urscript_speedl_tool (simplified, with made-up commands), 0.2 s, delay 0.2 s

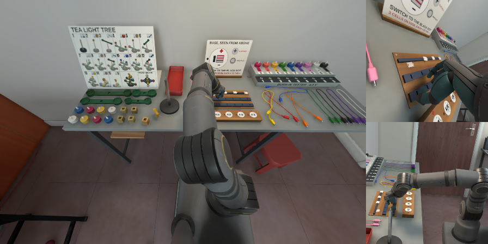R 163 448 442, 3 100 -1, 87 -2 49, 16, tips 14 20 90, 14 60 91, 6 36 62. Base. Camera 478, 0 83 56, 100 0 0

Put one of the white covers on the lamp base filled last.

speedl(in_tool([0.052, 0.000, 0.007, -0.01, -0.03, 0.56]), a=5)
rq_move(203)
set_thumb([0.000, 0.000, 0.000])
set_index([0.000, 0.000, 0.000])
set_middle([0.000, 0.000, 0.000])
set_base([0.000, 0.000, 0.00])
